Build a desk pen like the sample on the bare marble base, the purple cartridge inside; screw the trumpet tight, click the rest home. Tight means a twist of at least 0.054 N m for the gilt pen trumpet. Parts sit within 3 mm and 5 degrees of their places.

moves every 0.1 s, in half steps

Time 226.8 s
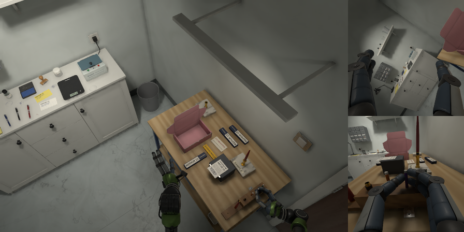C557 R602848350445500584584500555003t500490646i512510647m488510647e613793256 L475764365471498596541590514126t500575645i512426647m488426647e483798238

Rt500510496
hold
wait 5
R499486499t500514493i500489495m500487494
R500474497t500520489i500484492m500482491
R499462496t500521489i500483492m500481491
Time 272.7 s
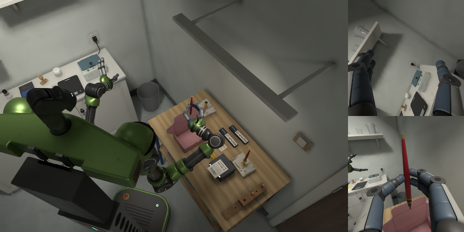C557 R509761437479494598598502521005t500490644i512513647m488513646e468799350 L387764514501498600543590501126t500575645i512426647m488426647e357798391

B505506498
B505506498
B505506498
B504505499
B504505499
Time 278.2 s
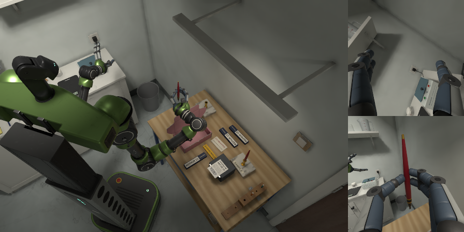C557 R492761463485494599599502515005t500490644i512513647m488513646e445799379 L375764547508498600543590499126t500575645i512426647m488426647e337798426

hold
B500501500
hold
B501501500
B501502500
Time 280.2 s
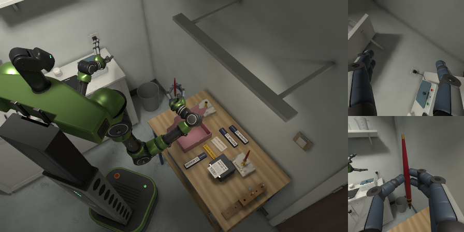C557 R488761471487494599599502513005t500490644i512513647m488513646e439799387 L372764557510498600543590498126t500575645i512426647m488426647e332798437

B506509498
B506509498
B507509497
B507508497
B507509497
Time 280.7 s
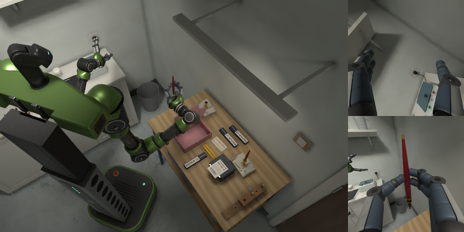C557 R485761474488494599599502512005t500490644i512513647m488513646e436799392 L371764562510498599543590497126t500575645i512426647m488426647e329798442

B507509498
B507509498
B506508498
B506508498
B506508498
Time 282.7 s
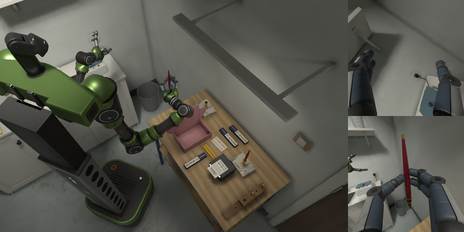C557 R479761485491494599600502510005t500490644i512513647m488513646e428799404 L367764576513498599543590496126t500575645i512426647m488426647e322798457

hold
B501501500
B501502499
B502503499
B503504499
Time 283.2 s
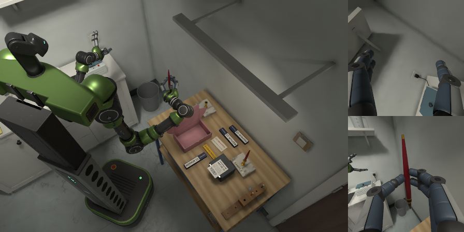C557 R479761486491494599600502509005t500490644i512513647m488513646e428799404 L367764576513498599543590496126t500575645i512426647m488426647e322798458

B505506499
B506507498
B506508497
B507509497
B508510497
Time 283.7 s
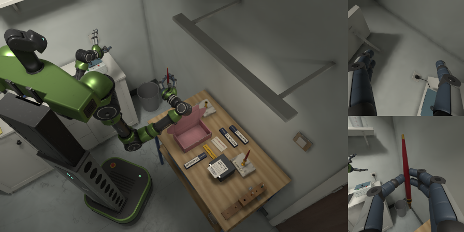C557 R477761489492494599600502509005t500490644i512513647m488513646e425799408 L366764581514498599543590496126t500575645i512426647m488426647e320798462

B508511497
B508511497
B509512497
B510513497
B511513496
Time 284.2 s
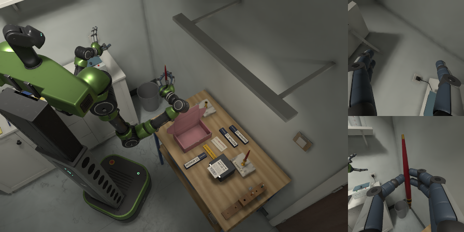C557 R474761495493494600600502507005t500490644i512513647m488513646e421799414 L363764588515498599543590495126t500575645i512426647m488426647e316798469

B511513496
B511514496
B511514496
B511514496
B510514496
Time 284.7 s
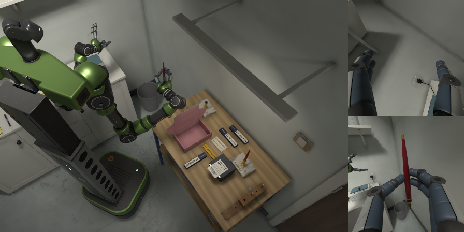C557 R471761501494494600600502506005t500490644i512513647m488513646e417799421 L362764596517498599543590495126t500575645i512426647m488426647e313798478

B510514496
B510513496
B510512497
B510512497
B509512497
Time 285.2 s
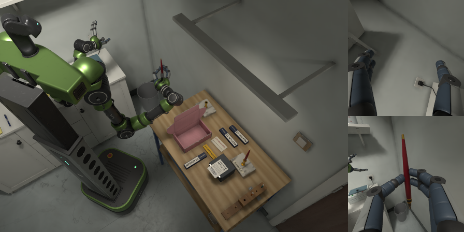C557 R468761507495494600600502505005t500490644i512513647m488513646e413799428 L360764603518498598543590494126t500575645i512426647m488426647e310798486

B509511496
B508510497
B507509497
B506508498
B506507498
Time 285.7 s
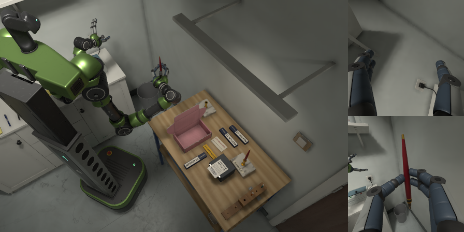C557 R466761512497494600600502504005t500490644i512513647m488513646e410799433 L359764609519498598543590494126t500575645i512426647m488426647e307798493

B505506499
B503505499
B502504499
B502502499
hold
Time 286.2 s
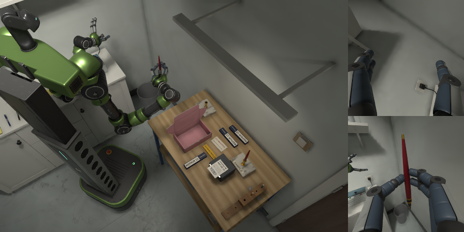C557 R465761513497494600600502503005t500490644i512513647m488513646e408799436 L358764611519498598543590494126t500575645i512426647m488426647e306798495

hold
hold
hold
hold
R487508502500510500500
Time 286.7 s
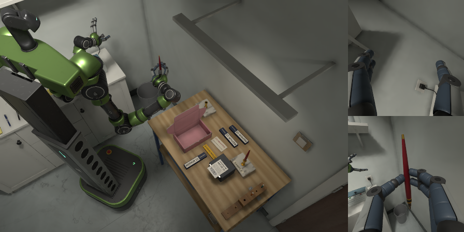C557 R465761513497494600600502503005t500490644i512513647m488513646e409799436 L359764611519498598543590494126t500575645i512426647m488426647e306798496

R480522503500524500500
R480544503500546500500
R493562502499564499500
R521576498499576499500
R551582493497580497500
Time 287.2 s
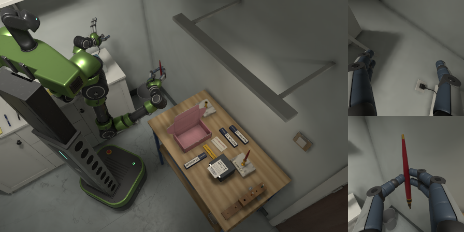C557 R466772514535495593594502465005t500490644i512513647m488513646e387799429 L358764611519498598543590494126t500575645i512426647m488426647e306798496

R579582490496578499500
R599580487496574499500
R614576485497568500500
R621572484497562500500
R627566484499558501500
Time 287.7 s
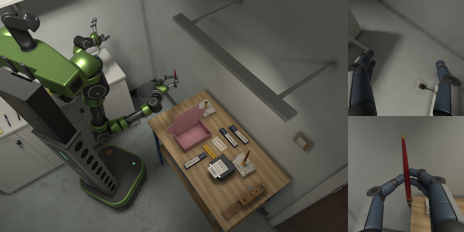C557 R486787512573496568568500427005t500490644i512513647m488513646e380798424 L358764611519498598543590493126t500575645i512426647m488426647e306798496

R630562484499554501500
R634560485500548500500
R637558485499544501500
R638558483499542501500
R638558483499540501500
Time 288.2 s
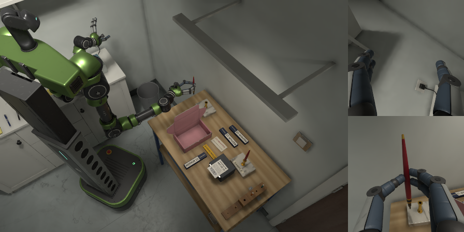C557 R518802508593496536536499407005t500490644i512513647m488513646e393800430 L358764611519498598543590493126t500575645i512426647m488426647e306798496

R628560482499534501500
R614560485500528503500
R580556489501520501500
R548548494
R521532495500506500500
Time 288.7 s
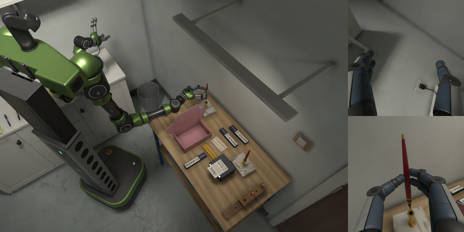C557 R537814505598497520520499402005t500490644i512513647m488513646e409799438 L359764611519498598543590493126t500575645i512426647m488426647e306798496

hold
hold
hold
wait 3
R497496500
hold
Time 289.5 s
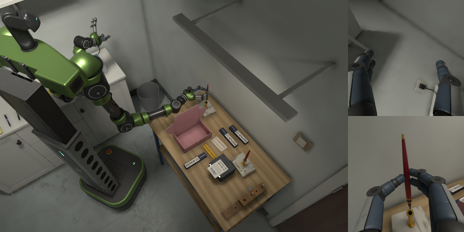C557 R538815505598497519519499402005t500490644i512513647m488513646e410799439 L359764611519498598543590494126t500575645i512426647m488426647e306798496

hold
hold
R499504499500500503500
R499512499500500506500
R499522499
R497526497
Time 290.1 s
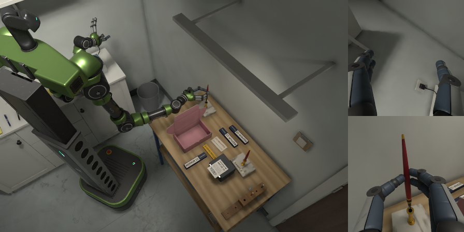C557 R537817505598499519519500402005t500490644i512513647m488513646e411799439 L359764611519498598543590494126t500575645i512426647m488426647e306798496

R497528497
R497528497
R499524499
R499522499
hold
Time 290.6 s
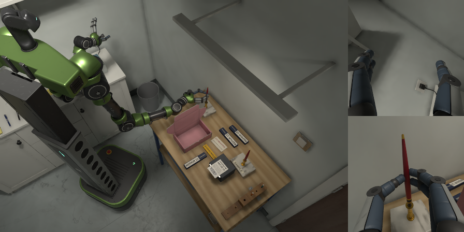C557 R537823505598499519519500402005t500490644i512513647m488513646e412799440 L359764611519498598543590494126t500575645i512426647m488426647e306798496

hold
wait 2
R499504499
R500510500501500499500
R500514500
R500514500
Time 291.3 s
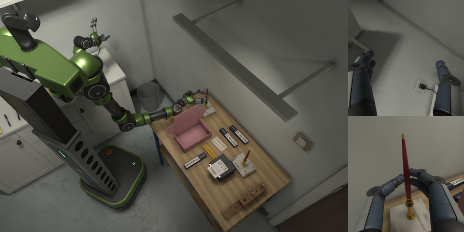C557 R538825505598499519519500402005t500490644i512513647m488513646e413798440 L359764611519498598543590494126t500575645i512426647m488426647e306798496

R499514499
R496514499
R496514499
R494516497
R494520497t500531480m500470483
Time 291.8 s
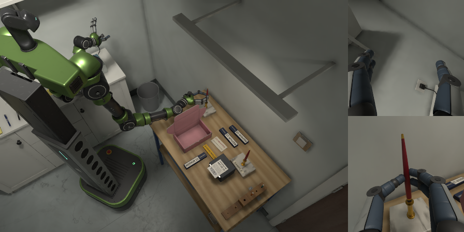C557 R537827505598498519519500402006t500490644i512513647m488513646e414798441 L358764611519498598543590494126t500575645i512426647m488426647e306798496

R496524496
R497524497
Rt500532478m500472485
R497522497
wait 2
R497510497500500503500
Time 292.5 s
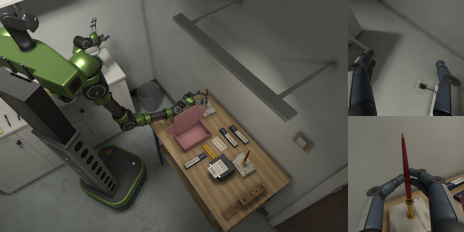C557 R537827505598497519519500402006t500491643i512513647m488514646e415798441 L358764611519498598543590494126t500575645i512426647m488426647e306798496

R499500499500500500500
R499496499500500503500
R500492500
R497492500499500504500
R497494500500500503500
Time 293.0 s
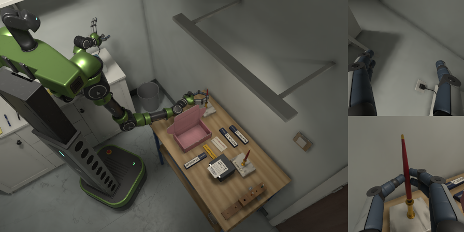C557 R538827505598498519519500402005t500491643i512513647m488514646e414798440 L359764611519498598543590494126t500575645i512426647m488426647e306798496

R497494500
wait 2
R499496499
R497498497t500525485i500477489m500478490
Rt500509496i500492497m500492497
Rt500499500i500501500m500501500
R499498499t500498500i500502500m500502500
Rt500497500i500503500m500503500
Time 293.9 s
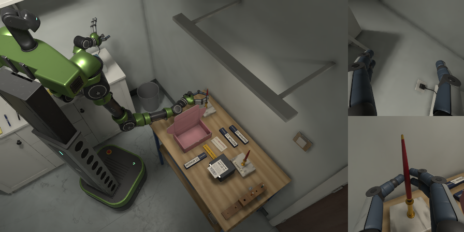C557 R538827505598499519519500402011t500488644i512515647m488516647e413798440 L358764611519498598543590494126t500575645i512426647m488426647e306798496

Rt500497500i500503500m500504500
Rt500491501i500507500m500507500
Rt500491501m500505500
Rm500503500
hold
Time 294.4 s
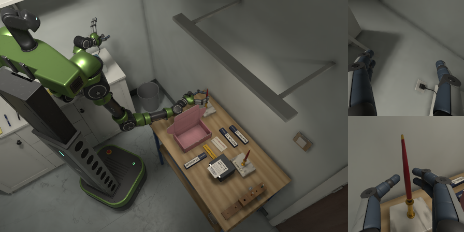C557 R538827505598499519519500402026t500479645i512522647m488522647e414798440 L359764611519498598543590494126t500575645i512426647m488426647e306798496

R494498497
R479496496t500499501
R457494492
R432490487
R409486482t500496500i500504500m500504500
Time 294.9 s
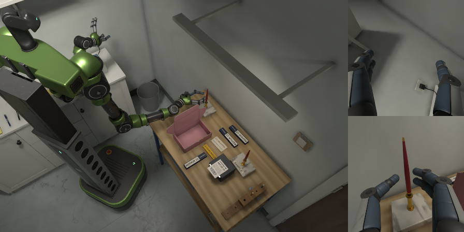C557 R530826504598499519519500402028t500477646i512522647m488522647e408799438 L359764611519498598543590494126t500575645i512426647m488426647e306798496

R395474479t500494500i500506500m500506500
R394466478
R412464479
R435470484
R463480489
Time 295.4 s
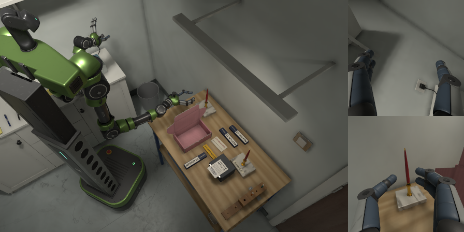C557 R512820500598499519519500402040t500471646i512528647m488528647e390800428 L358764611519498598543590494126t500575645i512426647m488426647e306798496

hold
hold
hold
hold
hold
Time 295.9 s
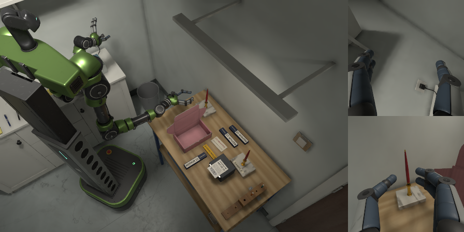C557 R511820500598499519519500402040t500471646i512528647m488528647e388799427 L358764611519498598543590494126t500575645i512426647m488426647e306798496

hold
hold
R499500499
hold
hold
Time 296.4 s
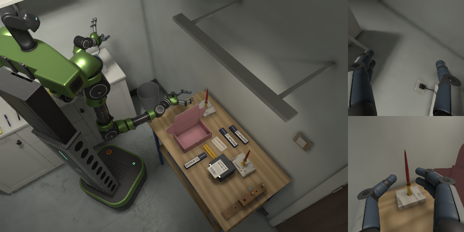C557 R511820500598499519519500402040t500471646i512528647m488528647e388799427 L358764611519498598543590493126t500575645i512426647m488426647e306798496

hold
hold
hold
hold
hold
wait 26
done
